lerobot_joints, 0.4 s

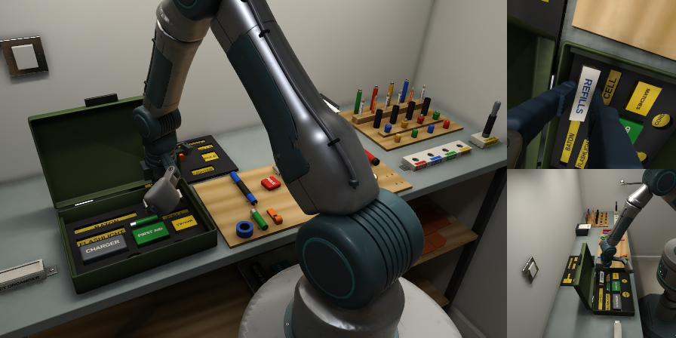R joints -15 41 110 -6 22 -71, 560 130 893, 13 -1 -99, -99 -3 -13, 25. Torso joints 244. Base. Camera -265 309 1572, 73 -37 -57, -44 -90 2
{"j1.pos": -14.8, "j2.pos": 41.0, "j3.pos": 110.2, "j4.pos": -6.4, "j5.pos": 21.6, "j6.pos": -71.0, "grip.pos": 28, "t1.pos": 244.3, "forward.pos": 0.0, "left.pos": 0.0, "turn_left.pos": 0.0}

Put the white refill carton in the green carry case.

{"j1.pos": -14.9, "j2.pos": 41.7, "j3.pos": 110.5, "j4.pos": -7.6, "j5.pos": 20.2, "j6.pos": -69.7, "grip.pos": 45, "t1.pos": 244.3, "forward.pos": 0.0, "left.pos": -0.1, "turn_left.pos": 0.0}
